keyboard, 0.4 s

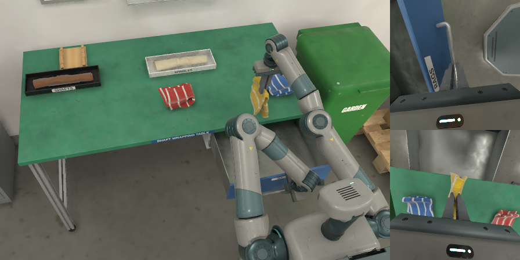R 359 1161 1113, 0 100 1, -97 0 -23, 7. L 470 1442 767, -8 94 34, 23 35 -91, 10. Base. Camera 2195, 4 80 60, 100 -5 0

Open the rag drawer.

L> d2 s10 k1 x10
